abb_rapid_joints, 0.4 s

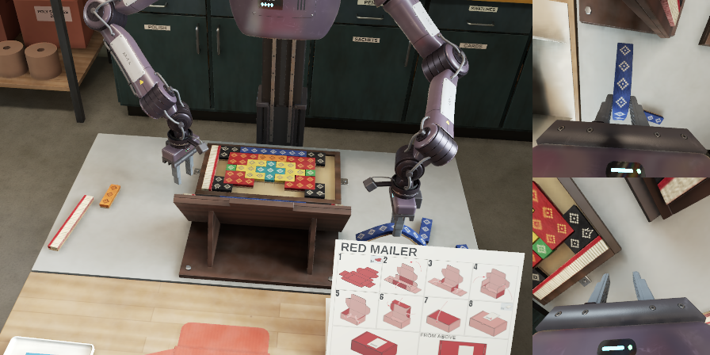R joints 5 61 -52 109 -52 -41 50, 265 -266 52, 0 0 -100, 86 -52 0, 41. L joints 31 42 -37 73 -81 -39 10, 479 321 114, 1 1 -100, -100 -4 -1, 29. Torso joints 930. Base. Camera 1594 49 1204, -76 -4 -65, -8 100 2
T_ROB_R: MoveAbsJ [4.7,61.3,-52.3,108.7,-52.5,-41.4,50.3], vmax, fine, tool0;
T_ROB_R: g_MoveTo 41.3;
T_ROB_L: MoveAbsJ [31.2,42.4,-37.3,73.4,-80.6,-39.0,10.0], vmax, fine, tool0;
T_ROB_L: g_MoveTo 28.9;
Set_torso [929.9];
Set_base [0.0,0.0,0.0];

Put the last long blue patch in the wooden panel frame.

T_ROB_R: MoveAbsJ [1.0,68.3,-45.8,103.3,-50.1,-30.8,66.6], vmax, fine, tool0;
T_ROB_L: MoveAbsJ [20.9,60.9,-45.2,97.1,-72.0,-29.3,20.3], vmax, fine, tool0;
T_ROB_L: g_MoveTo 24.0;
Set_base [0.0,0.1,0.0];
